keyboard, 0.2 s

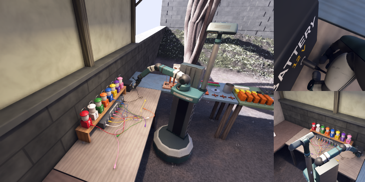R -40 962 1701, -54 79 -30, 24 48 84, 10, tips 18 29 106, 18 66 107, 6 44 71. Base. Camera 1752, 1 51 86, 100 -2 0

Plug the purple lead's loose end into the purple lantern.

> d2 e1 index 0 0 1
